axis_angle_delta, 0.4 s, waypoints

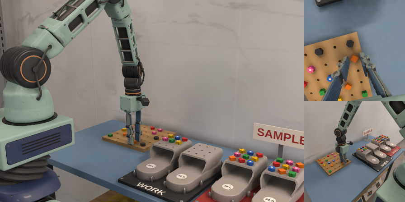R 500 22 40, 0 -1 -100, -100 -2 0, 32. Base. Camera -497 -849 536, 76 60 -25, 61 -79 -1

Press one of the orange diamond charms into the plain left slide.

position: 0.0 0.0 0.0; gripper: 1.2
base: 0.0 0.0 0.0
